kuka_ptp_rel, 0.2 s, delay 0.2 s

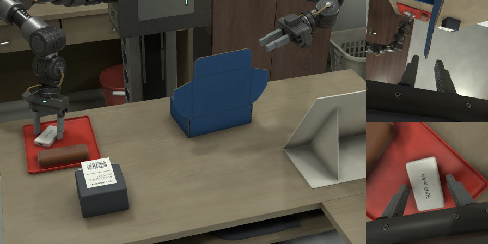R joints 118 61 -131 104 -69 -6 -9, 507 -512 24, 20 -17 -97, -66 -75 0, 69. L joints 90 40 -70 74 -52 46 62, 641 142 271, 4 -95 -31, 100 5 0, 30. Torso joints 609. Base. Camera 2052 -632 1045, -79 28 -55, 34 94 0

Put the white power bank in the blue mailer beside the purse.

R: PTP_REL {A1 -0.15, A2 0.09, A3 0.43, A4 0.11, A5 -0.33, A6 -0.10, A7 0.06}
L: PTP_REL {A1 0.00, A2 0.08, A3 0.05, A4 0.07, A5 -0.01, A6 0.02, A7 0.02}
